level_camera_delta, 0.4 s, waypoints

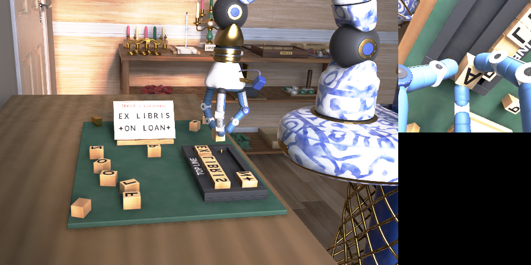R 64 291 912, -1 100 -7, -96 -3 -29, 25, tips 0 -17 143, 20 8 145, -21 8 145. Base. Camera 377, 1 32 95, 100 -5 0

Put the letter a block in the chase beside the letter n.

R512499457497432499485t500500500i490498497m510498497 B500500500
